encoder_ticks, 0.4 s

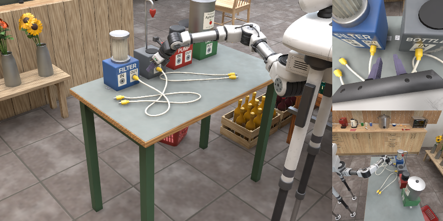R joints 37 106 -96 89 -103 58 51, 928 91 101, 61 8 -79, 15 -99 2, 32. Torso joints 585. Camera -201 1397 894, 53 -67 -52, -78 -63 2
2472,3255,957,3064,873,2713,2632,32,585

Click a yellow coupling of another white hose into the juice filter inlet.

2343,3185,998,2935,989,2665,2286,32,585
